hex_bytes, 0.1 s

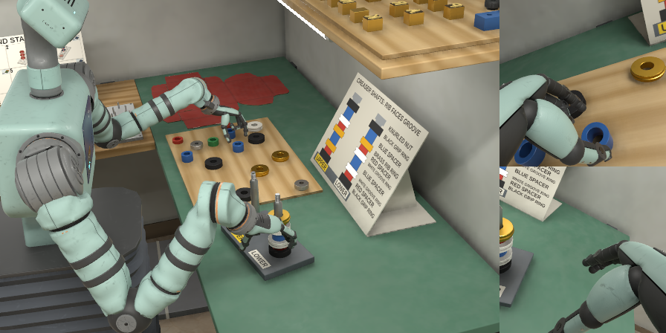R -12 798 1095, -5 94 34, 99 0 14, 81, tips 13 -10 103, 18 89 104, 3 90 105. L -93 905 1815, 22 93 -31, -81 0 -59, 32, tips 13 -9 105, 13 -71 106, 5 -37 62. Base. Camera 1765, -3 49 87, 100 6 0

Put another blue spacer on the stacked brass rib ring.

8008008008008008000008008008008008008008008008007FE7FB7FF800800800946800800800800800800800800800800800800
